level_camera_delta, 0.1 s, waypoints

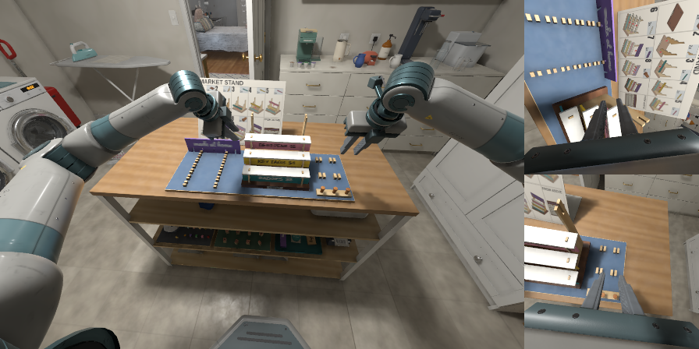R 287 364 476, 4 90 43, 100 0 -8, 32. L -101 368 577, 27 79 56, 0 -58 82, 24. Base. Head 4 45. Camera 1391, 0 71 71, 100 0 0

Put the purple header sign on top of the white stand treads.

R500500500500500500500 L443510518469507491500 B499501500 E501500
